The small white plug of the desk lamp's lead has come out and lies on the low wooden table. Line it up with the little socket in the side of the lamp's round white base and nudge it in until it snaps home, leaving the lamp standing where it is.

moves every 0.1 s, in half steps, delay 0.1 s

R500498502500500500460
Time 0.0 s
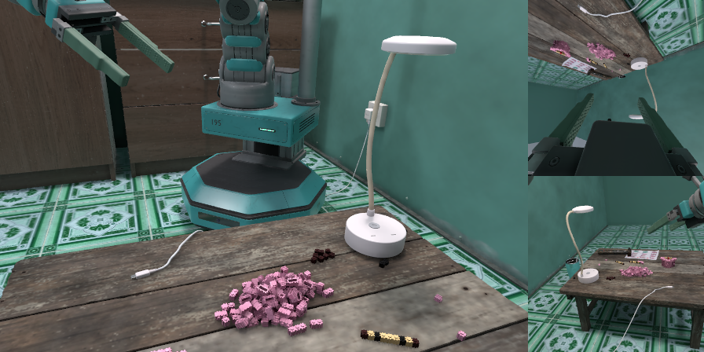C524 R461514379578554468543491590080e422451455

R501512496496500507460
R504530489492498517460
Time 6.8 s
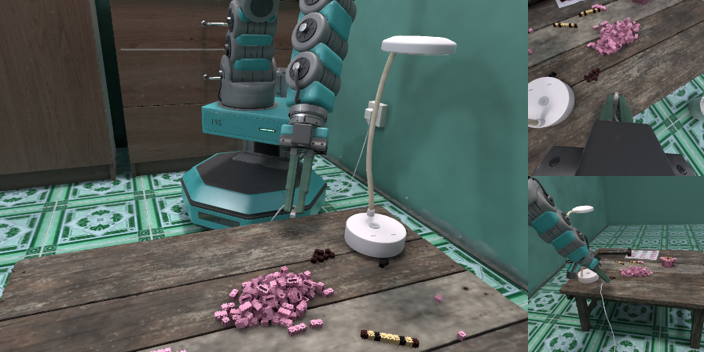C524 R517571388488583446403501523008e538460454

R590510547502466498500
R579510541500474498500
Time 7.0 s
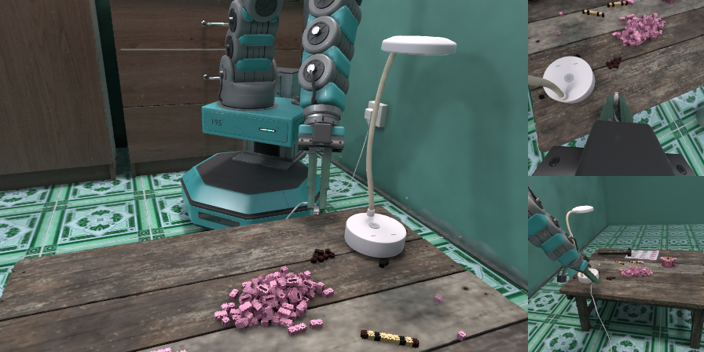C524 R527573393496583445400500508008e543461460

R569510531500484500500
R557508520502492500500
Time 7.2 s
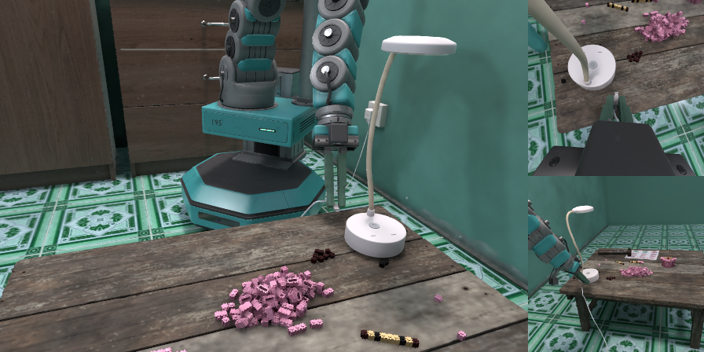C524 R536574398502583445400500498008e547462464

R539506508502496498500
R525504497
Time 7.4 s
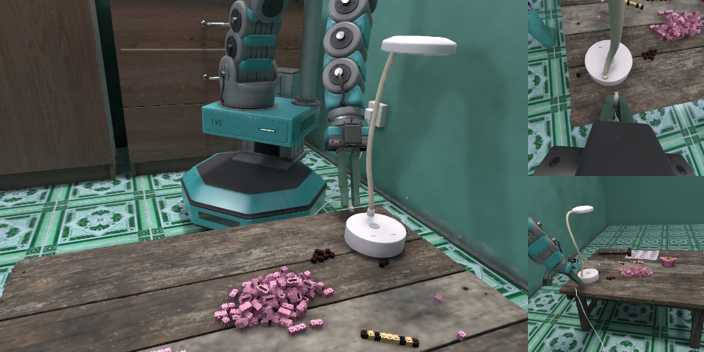C524 R543575400503583445400500495008e551463467

hold
R505498497
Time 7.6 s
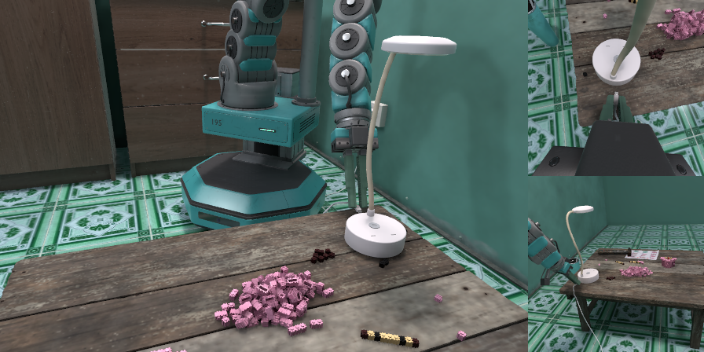C524 R546575400504584446400500494008e552463467

hold
R500498500
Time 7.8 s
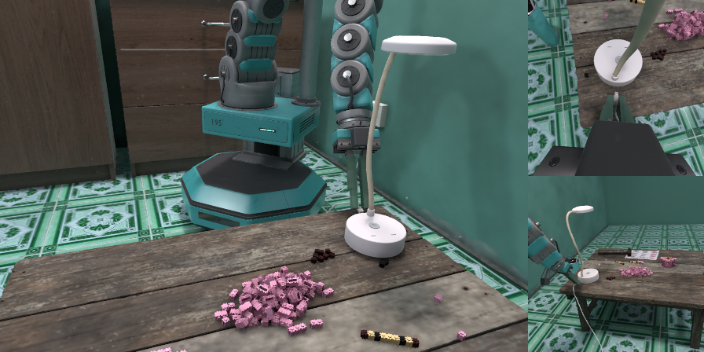C524 R546575400504584446400501494008e552463466

hold
R501498496
R504500489500500502500
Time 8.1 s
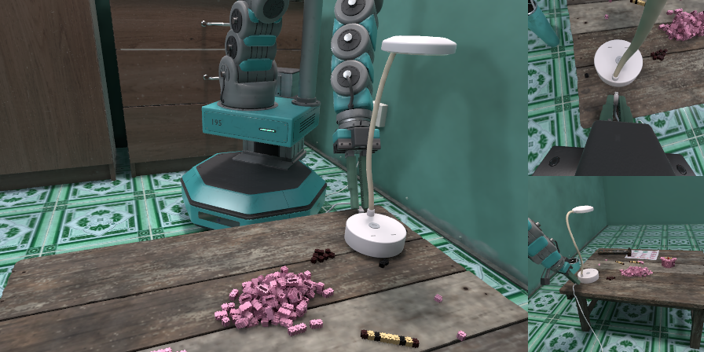C524 R546575399504584446400501494008e552463466

R505500485
R503498486
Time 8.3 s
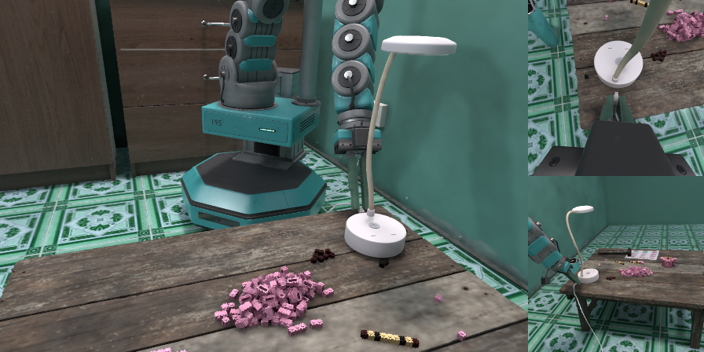C524 R547576398503584446400500494008e552463465

R500498488
R500498490
